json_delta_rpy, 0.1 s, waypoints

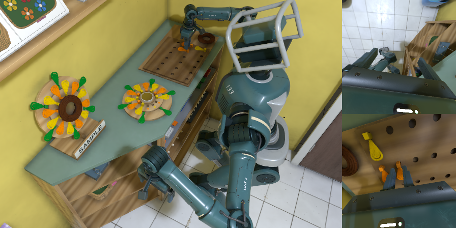R 369 -451 858, 1 0 -100, 22 97 1, 20. L 309 445 935, 0 -1 -100, 91 -40 0, 110. Base. Camera 192 827 1840, 12 -61 -78, -97 -23 3

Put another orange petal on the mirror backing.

{"right": {"position": {"x": 0.0, "y": 0.0, "z": -12.0}, "rotation": {"roll": -0.1, "pitch": 0.0, "yaw": -0.1}}, "left": {"position": {"x": 0.2, "y": 0.4, "z": -0.5}, "rotation": {"roll": 0.4, "pitch": -0.2, "yaw": -0.3}}, "base": {"forward": -0.4, "left": 0.3, "turn_left": 0.0}}
